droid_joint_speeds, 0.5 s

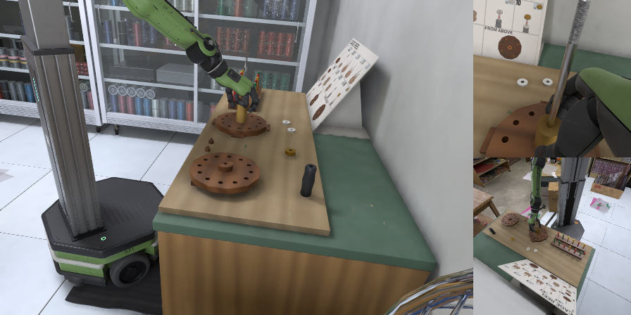R joints -18 32 66 -13 83, 342 -463 828, 33 22 -92, 56 -83 0, 45, tips 15 17 124, 24 77 125, 6 77 126, -10 41 65. Torso joints 932. Base. Camera -275 -1229 1169, 55 69 -48, 80 -59 7

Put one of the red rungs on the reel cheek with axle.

[-0.17, 0.12, 0.13, 0.01, 0.15, 0.58, 0.000, 0.008, 0.000, 0.000, -0.008, 0.000, 0.000, -0.010, 0.000, 0.000, 0.000, 0.000, 0.000, 0.000, 0.000, 0.000]
